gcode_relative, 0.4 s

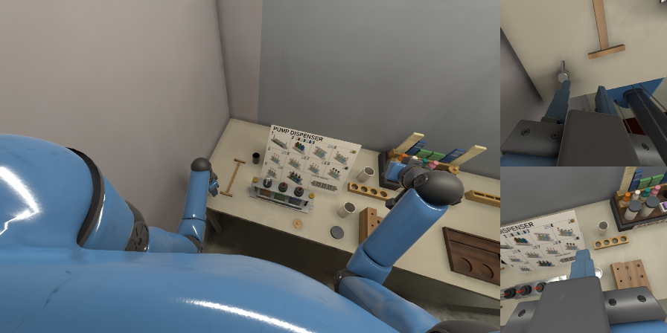R 542 -311 1223, 70 -3 -71, -4 -100 0, 0. L 415 323 886, 0 -1 -100, -43 -90 1, 42. Base. Head 18 58. Camera 96 21 1753, 50 16 -85, 31 -95 0

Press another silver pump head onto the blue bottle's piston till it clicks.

T2 G91 G1 X6.5 Y36.0 Z-15.3 A-0.3 B-0.1 C12.1 S42.4
